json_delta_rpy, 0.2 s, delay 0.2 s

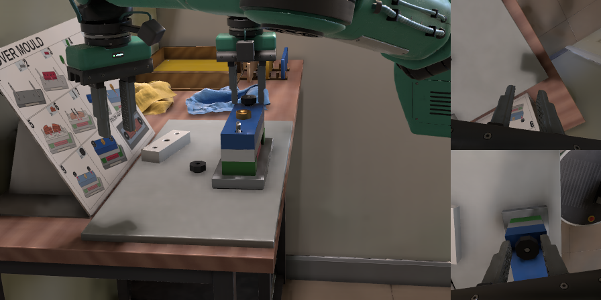R 432 100 975, -1 1 -100, -94 -34 1, 40. L 480 468 1024, 0 0 -100, 44 90 0, 30. Base. Camera -40 1187 1298, 41 -85 -34, -91 -42 -3

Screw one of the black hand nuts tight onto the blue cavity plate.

{"right": {"position": {"x": -1.0, "y": 0.5, "z": -0.1}, "rotation": {"roll": 0.1, "pitch": 0.1, "yaw": 15.3}}, "left": {"position": {"x": -0.4, "y": 0.1, "z": 0.1}}}
